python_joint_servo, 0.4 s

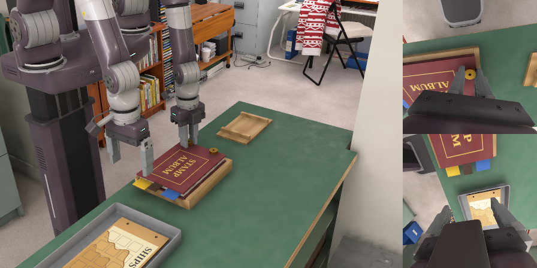R joints 11 26 35 94 1 24 -101, 428 -260 166, 1 0 -100, 100 0 1, 94. L joints -25 40 40 86 -1 13 7, 392 33 69, 1 0 -100, 32 95 0, 25. Torso joints 859. Base. Camera 1049 -892 747, -48 72 -50, 84 55 -1
right.servo_j([0.194, 0.453, 0.615, 1.638, 0.011, 0.426, -1.769])
right.gripper.move(0.094)
left.servo_j([-0.440, 0.695, 0.699, 1.507, -0.010, 0.229, 0.123])
left.gripper.move(0.025)
torso.move(0.859)
base.move(0.000, 0.000, 0.000)

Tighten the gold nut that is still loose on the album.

left.servo_j([-0.442, 0.698, 0.690, 1.517, -0.010, 0.223, -0.815])
left.gripper.move(0.000)
